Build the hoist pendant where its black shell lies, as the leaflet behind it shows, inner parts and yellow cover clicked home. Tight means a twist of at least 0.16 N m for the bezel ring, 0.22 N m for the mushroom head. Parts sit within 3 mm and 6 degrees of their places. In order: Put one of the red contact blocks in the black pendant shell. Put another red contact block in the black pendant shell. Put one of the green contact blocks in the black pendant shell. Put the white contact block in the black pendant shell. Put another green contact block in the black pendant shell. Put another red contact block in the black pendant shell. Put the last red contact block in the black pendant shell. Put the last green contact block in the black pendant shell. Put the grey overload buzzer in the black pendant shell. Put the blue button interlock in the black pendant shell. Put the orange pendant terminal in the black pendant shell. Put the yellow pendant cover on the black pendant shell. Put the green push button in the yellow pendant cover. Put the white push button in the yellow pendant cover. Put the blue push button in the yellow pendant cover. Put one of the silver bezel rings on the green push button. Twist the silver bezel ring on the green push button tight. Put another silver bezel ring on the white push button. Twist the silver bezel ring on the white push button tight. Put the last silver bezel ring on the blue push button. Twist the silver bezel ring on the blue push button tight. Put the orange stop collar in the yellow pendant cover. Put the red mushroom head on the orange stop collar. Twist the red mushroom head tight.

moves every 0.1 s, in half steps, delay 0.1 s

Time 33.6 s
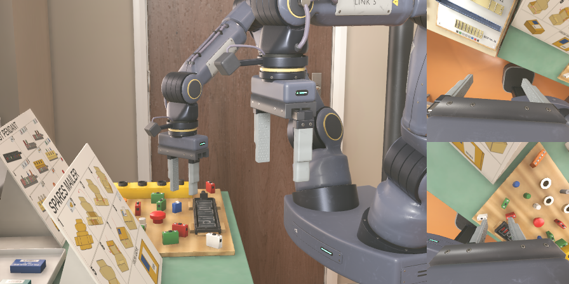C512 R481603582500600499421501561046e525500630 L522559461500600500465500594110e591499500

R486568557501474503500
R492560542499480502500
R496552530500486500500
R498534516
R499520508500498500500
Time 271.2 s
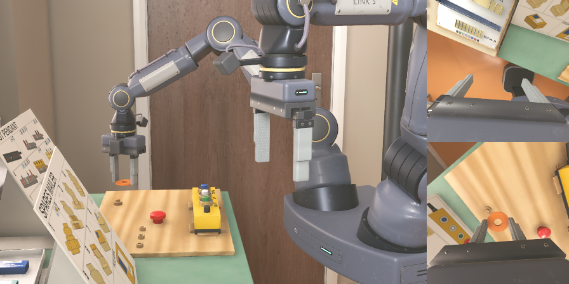C512 R440615649499600500592501461047e507518655 L522559461500600500465500594110e591499500

R598498420501476498500e549458492
R600498416501476498500
R600498416498476499500
R599498418498478499500
R599500418498478499500
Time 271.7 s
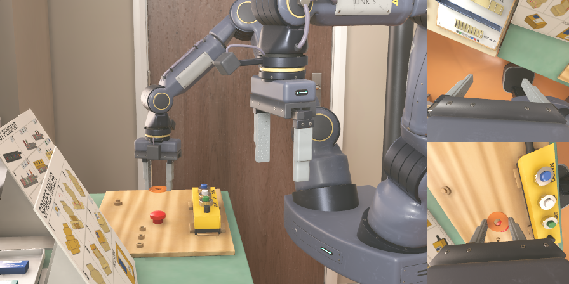C512 R465614628499600500598501481047e520506652 L522559461500600500465500594110e591499500

R599500418500476500500
R593498425501478498500
R584498432501480498500
R566500447498484499500
R544502465498490499500
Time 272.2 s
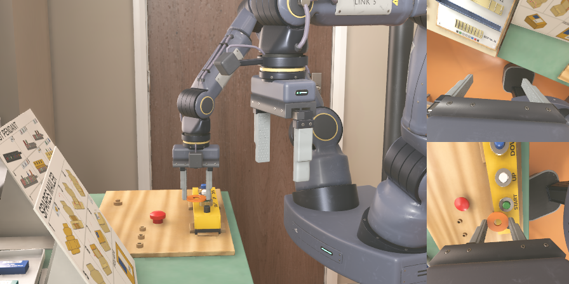C512 R490614607500600501600500501047e528501648 L522559461500600500465500594110e591499500

R526506480
R512508491500498500500
R503506499
hold
hold
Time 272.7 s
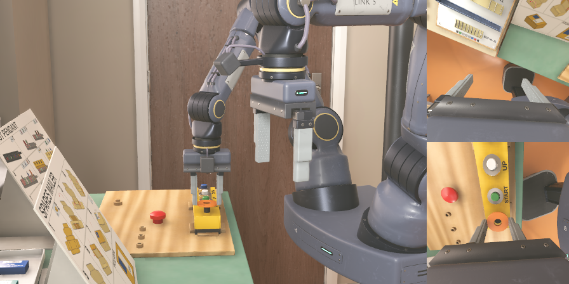C512 R494616603500600500600500505047e528501646 L522559461500600500465500594110e591499500

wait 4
R502502501
R502504501
R502506501
R502504501
R502502501
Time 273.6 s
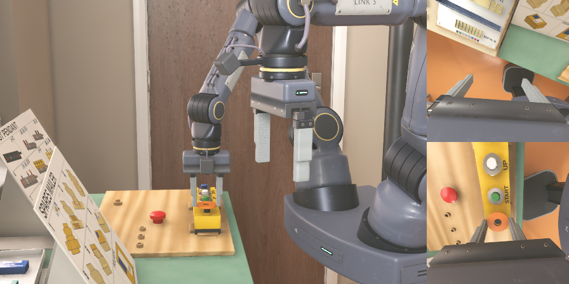C512 R494617603500600500600500505047e527501646 L522559461500600500465500594110e591499500

R502502501
hold
hold
R502502501
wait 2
R499500502
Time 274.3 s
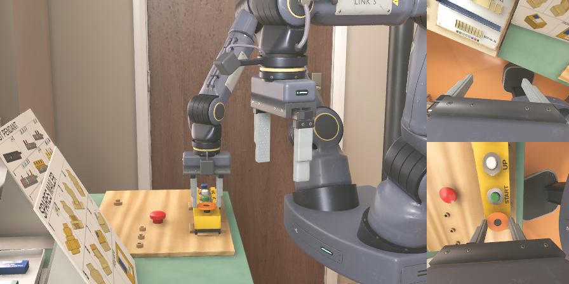C512 R494617603500600500600500505047e527501646 L522559461500600500465500594110e591499500

R499496502
R500496500
hold
hold
R503498499
hold
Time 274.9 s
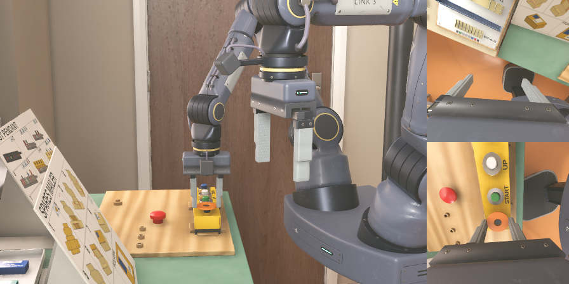C512 R494617603500600500600500505047e527501646 L522559461500600500465500594110e591499500

hold
R504500501
R503500503
hold
R501500503
R499500502
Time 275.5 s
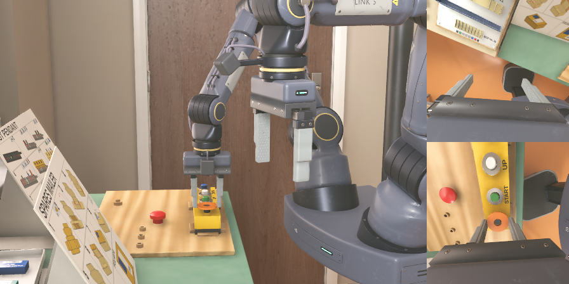C512 R494617603500600500600500505047e527501646 L522559461500600500465500594110e591499500

hold
hold
R500498500
hold
R502500501
hold
R502500501
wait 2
R502504501e492506506
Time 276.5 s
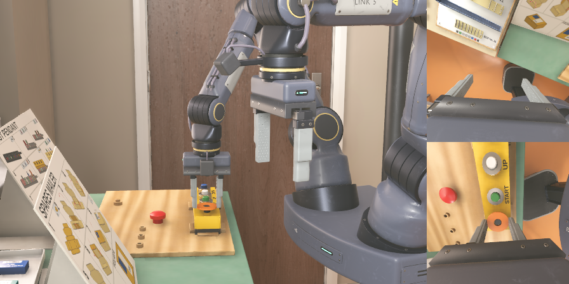C512 R494617603500600500600500505047e527501646 L522559461500600500465500594110e591499500

R502508501e489508502
R502510501
R502508501
hold
R502502501500500500510
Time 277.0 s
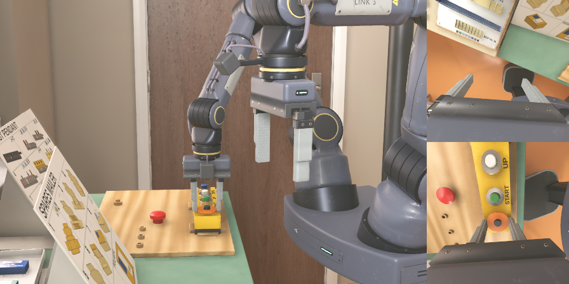C512 R494620603500600500600500505047e525502646 L522559461500600500465500594110e591499500

hold
hold
hold
R501498503
R499488502500496500500
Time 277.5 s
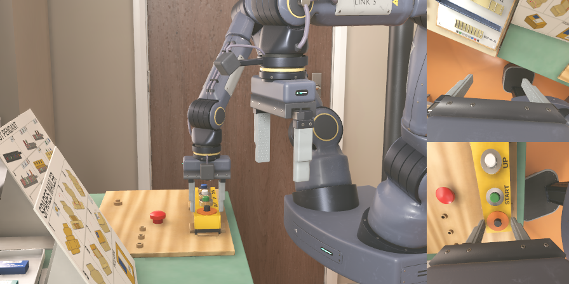C512 R494620603500600500600500505057e524502645 L522559461500600500465500594110e591499500

R497476503500492500500
R492466506500478500500
R483464511500460500496
R473476516500438500500
R466490518500424500493
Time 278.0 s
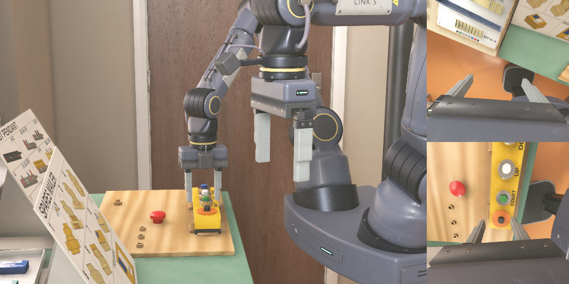C512 R491613605500600500596500527057e528501648 L522559461500600500465500594110e591499500

R461498520500412500500
R458498523500406500500
R458498523500404500500
R458500521500406500500
R458500521500404500500e476520521
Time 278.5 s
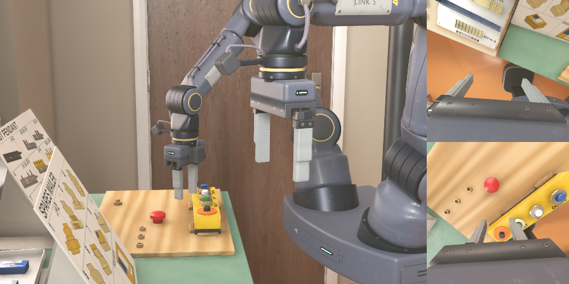C512 R481612610500600500553500585050e525504652 L522559461500600500465500594110e591499500

R458500523500404500500e477522524
R458498523500404500500e477522522
R458500521499406502500e476522519
R461510520499410502500e474524518
R468522518500420500500e469530516
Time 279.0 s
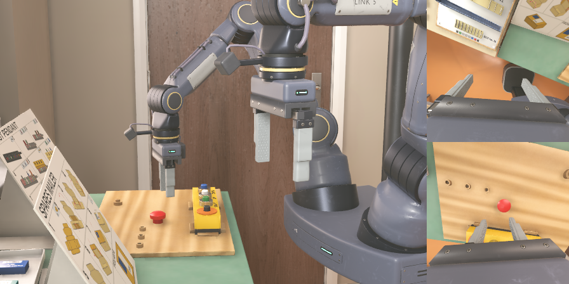C512 R468613616500600499461500592050e519509657 L522559461500600500465500594110e591499500

R474536514502436501500
R481542510501458503500
R492534506499476502500
R497522503500490500500
hold
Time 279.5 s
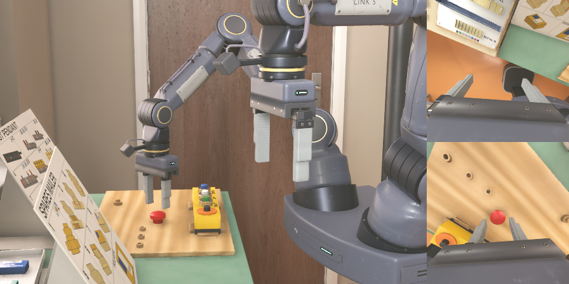C512 R463622619500600500426500567050e511517660 L522559461500600500465500594110e591499500

R502502501
hold
hold
hold
R502506501
R502514501
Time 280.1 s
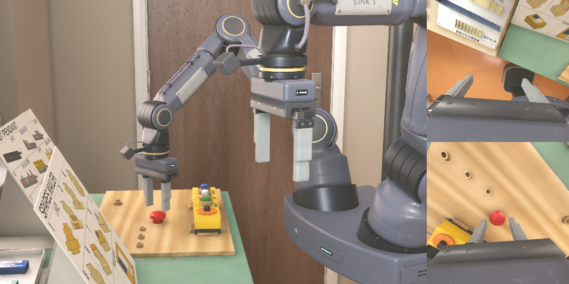C512 R463623619500600500426500567050e510517660 L522559461500600500465500594110e591499500

R504520499
R503522499
R502518501
R502512501
R502508501
